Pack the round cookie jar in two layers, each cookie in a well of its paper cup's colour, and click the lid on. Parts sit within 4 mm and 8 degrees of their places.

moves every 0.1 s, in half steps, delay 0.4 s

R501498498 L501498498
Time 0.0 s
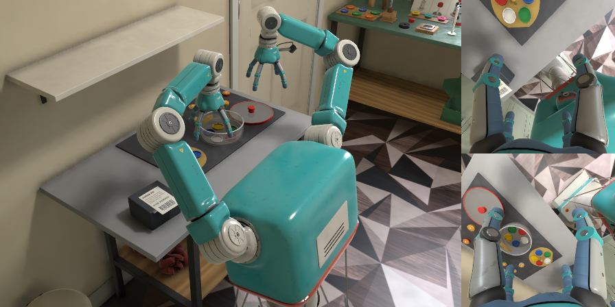C535 R531696642500600500444500417126t500427623i572500623m500572623r428500623e595677648 L485705581500600500558501582126t500573623i573500623m500427623r427500623e458665516

hold
R500500500e504494500 L500500500e498494499
Re509486500 Le496486498
Re511480501 Le495480497
Re513476502 Le494476499
Re513474500 Le494474499
Re513474500 Le496474498
R503498499e512476499 L503498499e496476498
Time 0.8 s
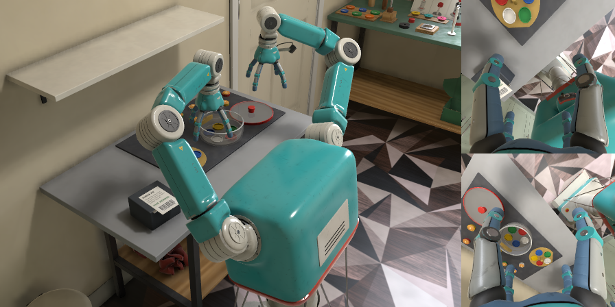C535 R530696642500600500444500417126t500427623i572500623m500572623r428500623e595675648 L485705581500600499558501582126t500573623i573500623m500427623r427500623e457664515

R503496499e509478500 Le498480499
R501496498e506484501 L501496498e497486501
R501496498e504490500 Le498492499
hold
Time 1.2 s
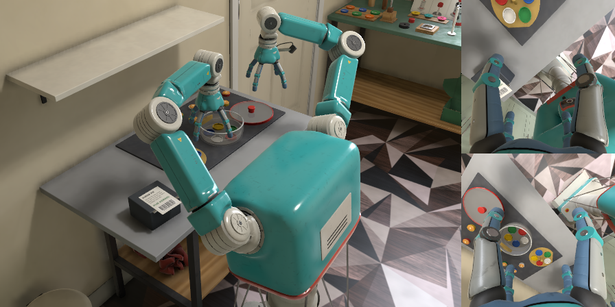C535 R531696642500600500444500417126t500427623i572500623m500572623r428500623e599668648 L485705581500600499558501582126t500573623i573500623m500427623r427500623e456657515

hold
hold
hold
R503512499500504500500t500508500i492500500m500492500r508500500 L496510494
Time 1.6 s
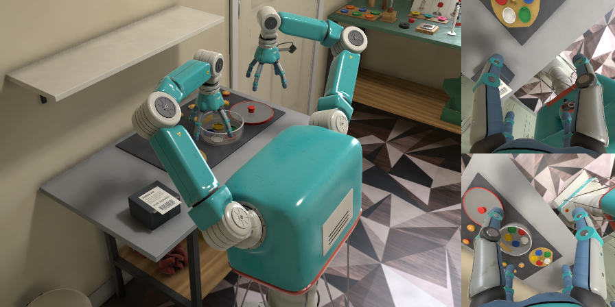C535 R531696642500600500444500417126t500427623i572500623m500572623r428500623e600666648 L485705581500600499558501582126t500573623i573500623m500427623r427500623e456655515

R504534502500512500500t500512500i488500500m500488500r512500500e505522512 L490530484
R506570505500530500500t500511500i489500500m500489500r511500500 L471564463
R507600508502546501500t500509499i490500499m500490499r510500499 L453590441
R509614509502556501500t500506500i490500500m500490500r510500500 L438600422
R510612512500562500500t500505500i489500500m500489500r511500500 L432590413
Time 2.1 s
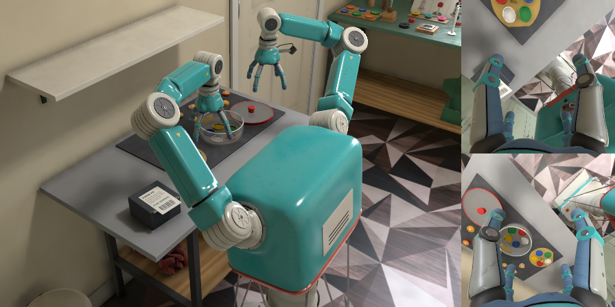C535 R531698642500600500442500419122t500432624i568500624m500568624r432500624e600666648 L484707580500600500558500582126t500573623i573500623m500427623r427500623e455655514

R512594512500564500500t500505500i488500500m500488500r512500500 L431560410e444522410
R511566510500562500500t500506500i489500500m500489500r511500500 L432528408e458512399
R512532508502554501500t500508500i489500500m500489500r511500500 L432508408e468512393
R508510506502544501500t500508500i488500500m500488500r512500500 L429500409e474516389
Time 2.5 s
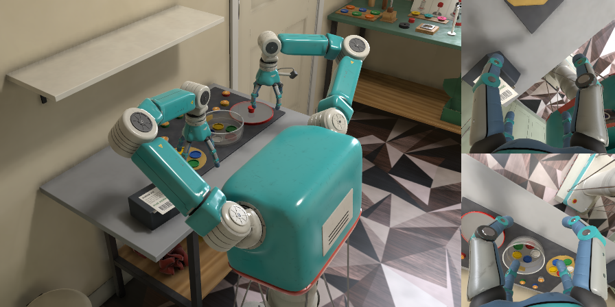C535 R533723645500600500414500450095t500444623i553500623m500553623r447500623e605677652 L471728564500600500558500582126t500573623i573500623m500427623r427500623e439662500

R504500504500526500500t500509500i488500500m500488500r512500500 L430498412e484520392
R504498502500514500500t500509500i493500500m500493500r507500500 L433496415e492520394
Rt500512500i494500500m500494500r506500500 L446498429500500500500
Rt500512500 L458496446
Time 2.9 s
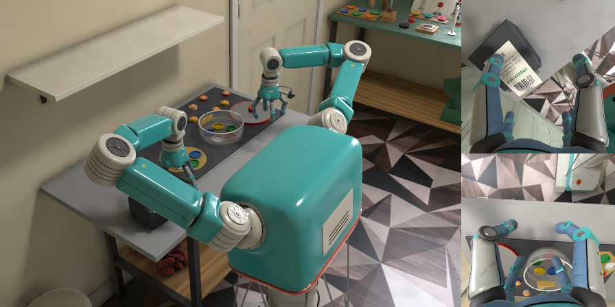C535 R534733647500600501401500488073t500453623i539500624m500539624r461500624e607680652 L456733545500600500558500582126t500573623i573500623m500427623r427500623e431666477

Rt500504499i492500498m500492498r508500498 L475498465499500502500
Rt500511496i480500493m500480493r520500493 L488496483
R502496501t500504499i496500499m500496499r504500499 L496496494
Rt500509498i492500497m500492497r508500497
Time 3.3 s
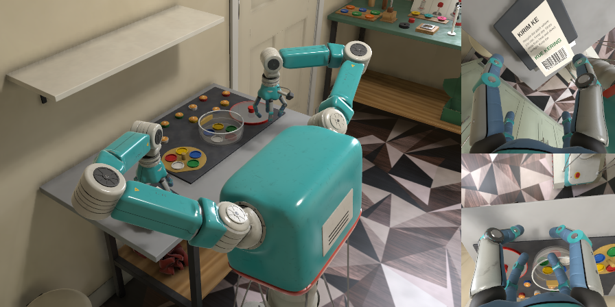C535 R535733647500600500400500494054t500464623i531500624m500531624r469500624e608681652 L444733530500600500558499582126t500573623i573500623m500427623r427500623e430669461

Rt500498502i510500503m500510503r490500503
Rt500497502
hold
hold
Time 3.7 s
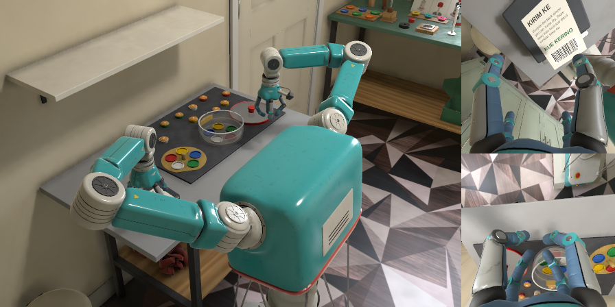C535 R535733647500600500400500494033t500474621i520500620m500520620r480500620e608681652 L441733527500600500558500582126t500573623i573500623m500427623r427500623e431671455

R501496498
L503494499
R503496499
R503496499
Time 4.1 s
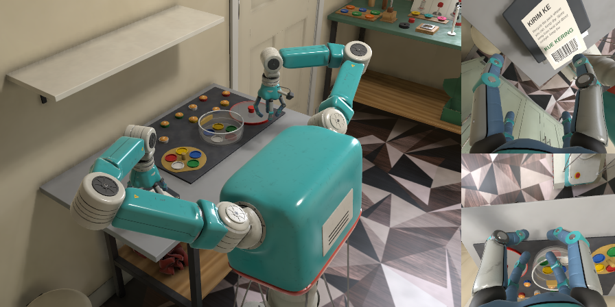C535 R535733647500600500400500494044t500471623i528500623m500528623r472500623e608681652 L441733527500600500558500582126t500573623i573500623m500427623r427500623e431671455

hold
hold
B500500502
B500500510
B500500521
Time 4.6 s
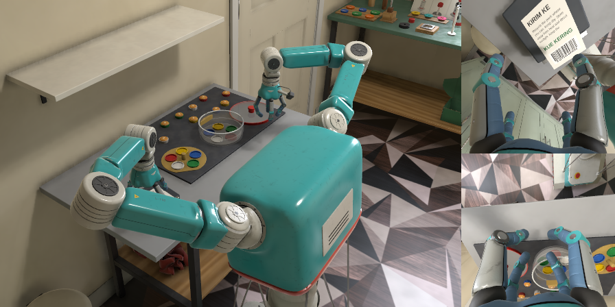C535 R535732647500600500400500494044t500471623i529500623m500529623r471500623e608681652 L441732527500600500558500582126t500573623i573500623m500427623r427500623e431671455

B500500533
R501498498 B500501542
R498498499 L499498497 B500503551
B500504559
R498498499 B500505566
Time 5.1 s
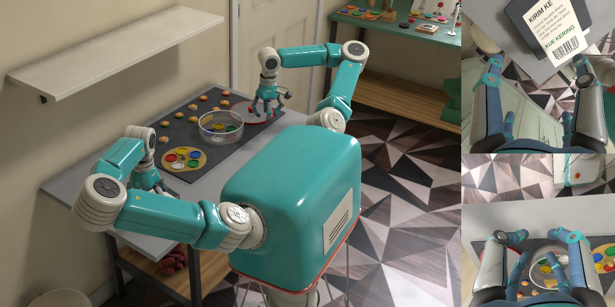C535 R532732647500600500400500491044t500471623i529500623m500529623r471500623e604681654 L441732524500600500555500583126t500573623i573500623m500427623r427500623e433671452

B500508571
B500510575
B500512577
L501498498 B501514578
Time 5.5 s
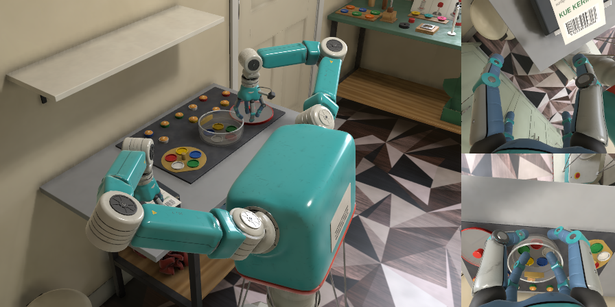C535 R511732644500600500403500474044t500471623i529500623m500529623r471500623e578680664 L443732507500600500540500591126t500573623i573500623m500427623r427500623e449671432

B502517579
R499498497 B503519576
B503521571
B503523562
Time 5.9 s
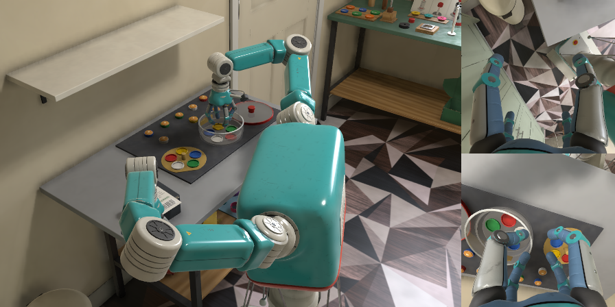C535 R486732634500600500411500454044t500471623i529500623m500529623r471500623e546680669 L450732486500600500519500598126t500573623i573500623m500427623r427500623e473671414

B503526553
B503528547
B503529537
R501498503 L499498502 B502531528
